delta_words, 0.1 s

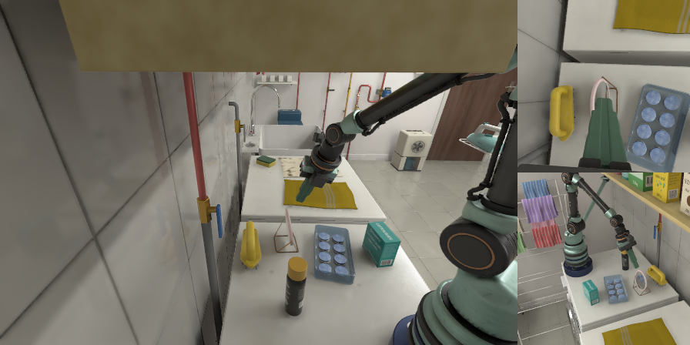R 117 366 564, -23 91 35, 97 25 -3, 0. Camera 536, 0 46 89, 100 0 0

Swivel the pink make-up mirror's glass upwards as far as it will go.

R left 1 down 6 away 2 tipaway 0
